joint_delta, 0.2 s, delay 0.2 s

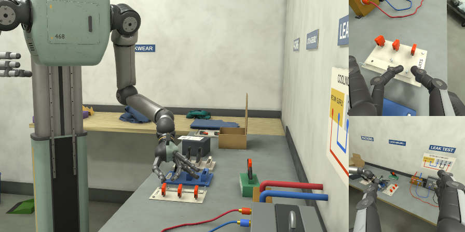R joints -14 45 30 116 -65 35 122, 455 -265 436, 42 91 -7, 89 -40 20, 126, tips 0 -75 145, 23 74 147, 0 74 147, -23 74 147. L joints -24 9 10 103 -37 -25 92, 454 214 49, 68 -36 -64, -50 -86 -4, 15, tips 0 18 145, 23 -103 129, 0 -15 147, -23 -103 129. Torso joints 906. Base. Camera 1595 -495 477, -83 53 -15, 54 84 0

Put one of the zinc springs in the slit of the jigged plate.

R500500500500500500500500 L501499499494503503496501t500500500i500500500m500500500r500500500 B500500500
